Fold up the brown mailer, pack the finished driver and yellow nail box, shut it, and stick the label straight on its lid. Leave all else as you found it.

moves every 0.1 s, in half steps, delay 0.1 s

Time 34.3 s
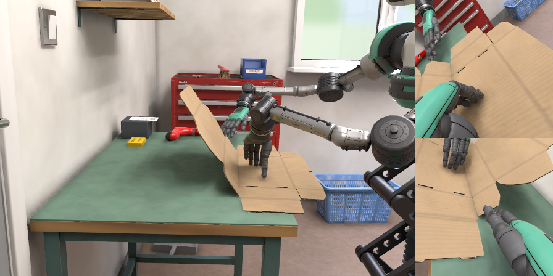C513 R536591627510598480443490419029t556604574i526643597m504654602r482645597l460623585e623537641 L548591538500600500499500400096t515512623i521394624m505394624r488393621l472396602e611551465

R452508436 Lm499500502
R471506455503500499500 Lm499500502
R487502483 Lm499500503
hold
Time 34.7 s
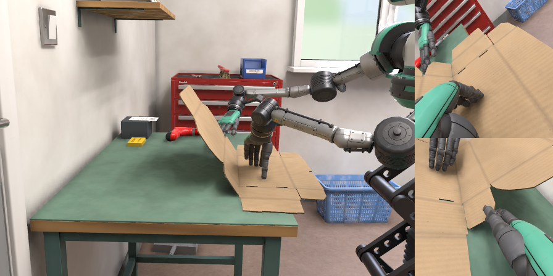C513 R530592618511598481442491419029t556604574i526643597m504654602r482645597l460623585e617536635 L548591538499600502499502400096t515513623i521394624m505394624r488393621l472396602e612551465

hold
Lm498500502
Lt500499500
R496502502
R495502501 Lm498499502
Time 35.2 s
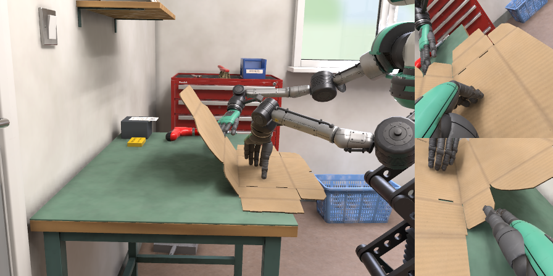C513 R530592618511598481442491419029t556604574i526643597m504654602r482645597l460623585e617536635 L548591538499600502498502400096t515512623i521394624m505394625r488393621l472396602e612552465

R495502501
hold
Lm498499501
hold
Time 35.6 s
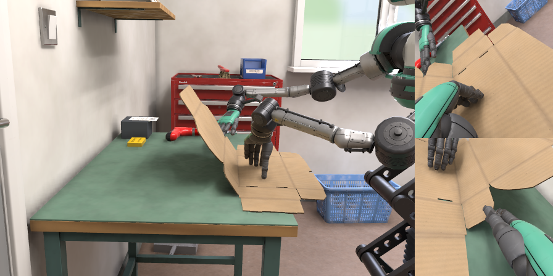C513 R530592618511598481442491419029t556604574i526643597m504654602r482645597l460623585e616536634 L548591538499600503498503400096t515511623i521394624m504394626r488393621l472396602e612552465

hold
hold
Lt500498500
Lm497499501
Lt500498500
Lt501497501
Lt501496501m497499500
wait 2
L500520500
hold
Lm498500502
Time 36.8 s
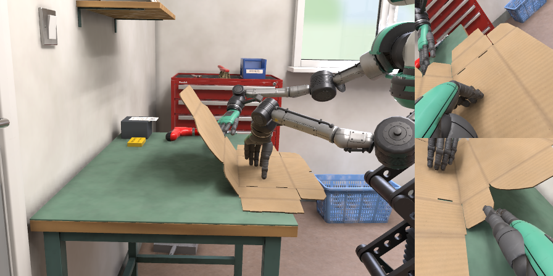C513 R530592618511598481442491419029t556604574i526643597m504654602r482645597l460623585e616536634 L548591538499600502498502400096t515510623i521394624m504394625r488393621l472396602e612551465

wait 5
Lm498499502
hold
hold
Lm498498501
hold
hold
R531508500500502500500 L499520497497498498500
R563512496e585532561 L499520497501498498500m497498501
